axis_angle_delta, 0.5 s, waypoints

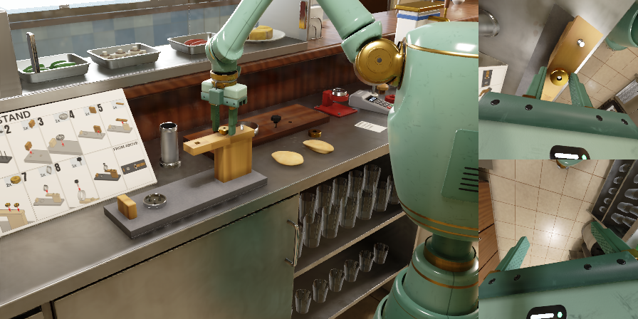R 335 -339 1183, 0 0 -100, 22 98 0, 110. L 21 610 1074, 0 1 -100, -39 -92 -1, 40. Base. Camera -1148 356 1557, 89 16 -43, 18 -98 1

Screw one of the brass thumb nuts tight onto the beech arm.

right position: 0.1 0.0 0.0
left position: 0.1 0.1 0.3; rotation: 0.02 -0.01 1.00 11.9; gripper: 5.0
base: 0.0 0.0 0.0
